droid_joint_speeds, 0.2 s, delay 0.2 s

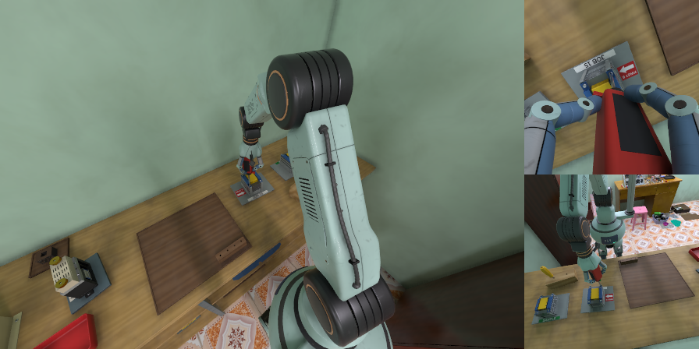R joints 14 29 97 6 47 -49, 517 -112 216, 7 4 -100, 85 52 8, 35, tips 0 -19 144, 29 7 145, -21 17 145. Torso joints 316. Base. Camera 32 164 768, 56 -39 -73, -58 -82 0

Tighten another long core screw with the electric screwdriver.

[0.01, -0.01, -0.05, 0.03, 0.09, -0.40, 0.86, 0.000, 0.000, 0.000, 0.001, -0.007, 0.005, 0.009, 0.009, -0.002, 0.000, 0.000, 0.000, 0.00]
